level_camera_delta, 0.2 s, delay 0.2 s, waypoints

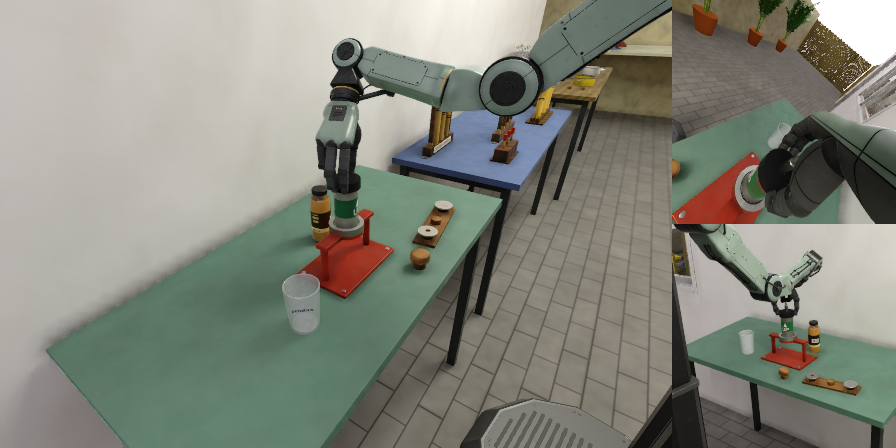R 9 343 764, 0 100 0, -32 0 -95, 62, tips 19 15 149, 31 96 150, 8 96 149, -13 48 77. Camera 1401, -2 52 86, 100 3 0

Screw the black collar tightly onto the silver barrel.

R500500498500578500485t501514499i500493500m500494500r500501495
